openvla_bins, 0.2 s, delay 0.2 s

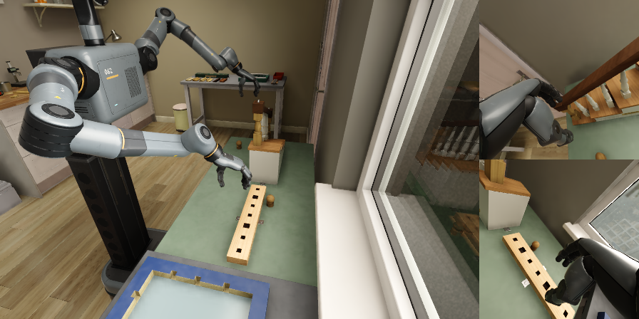R -23 81 852, 2 86 52, 99 -9 10, 61, tips 16 8 124, 27 85 125, 6 85 124, -16 85 121. L 51 -361 1308, 3 86 51, -99 8 -8, 61, tips 17 -8 123, 27 -85 125, 6 -85 125, -16 -85 121. Base. Camera 703, -2 -86 -50

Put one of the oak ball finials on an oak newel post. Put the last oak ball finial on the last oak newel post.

128 128 128 128 128 128 161 128 128 128 128 128 128 128 128 128 128 128 128 128 128 128 128 127 127 162 128 128 128 128 128 128 128 128 128 128 128 128 150 129 149
